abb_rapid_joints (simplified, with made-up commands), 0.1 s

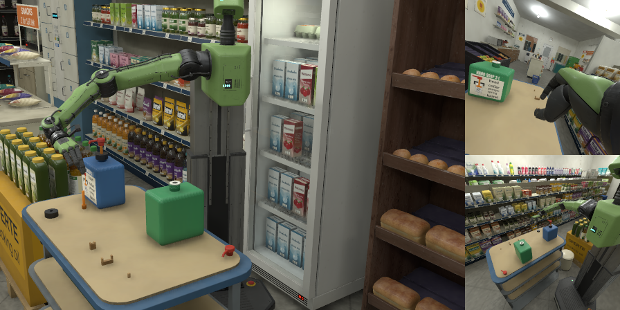R joints -29 80 51 60 88, 390 -606 208, 39 37 -84, 89 9 45, 14, tips 15 26 124, 15 67 125, 6 44 75, -10 40 66. Torso joints 846. Base. Camera 2187 -602 801, -92 27 -29, 28 96 2
MoveAbsJ [-29.3,79.7,51.1,59.7,88.2], v10, fine, tool0;
g_MoveTo 13.9;
Set_thumb [14.9,26.2,124.0];
Set_index [15.4,66.7,125.1];
Set_middle [6.2,43.5,74.6];
Set_ring [-10.2,40.3,66.0];
Set_torso [846.3];
Set_base [0.0,0.0,0.0];

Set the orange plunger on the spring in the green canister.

MoveAbsJ [-34.9,81.3,47.6,67.7,81.7], v400, fine, tool0;
Set_thumb [14.8,26.8,124.1];
Set_index [15.2,67.1,125.1];
Set_middle [6.1,43.3,74.8];
Set_ring [-10.2,40.3,66.7];
